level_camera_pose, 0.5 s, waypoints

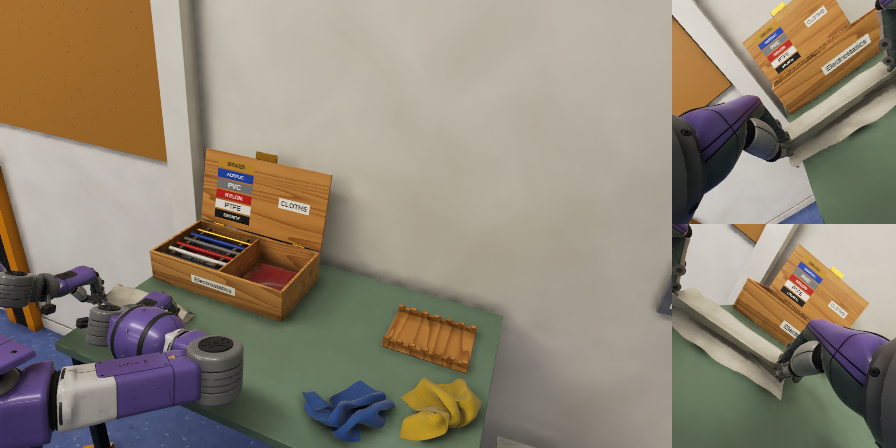R -373 759 905, 14 90 41, 28 -43 86, 0, tips 16 44 125, 22 55 127, 3 50 126, -13 47 122. L -562 761 987, 20 90 39, -43 44 -79, 0, tips 16 -40 125, 21 -51 126, 4 -47 126, -13 -47 122. Base. Camera 787, 3 46 89, 100 -6 0
R407690476514590541528457586000t500500500i500500500m500500500r500500500 L359690497520590539457544421000t500500500i500500500m500500500r500500500 B500500500

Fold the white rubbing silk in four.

R407690476514590542529456585013t499485499i499511500m501512500r499517500 L360690496520590539457544421014t500511500i500487501m500483500r499483500
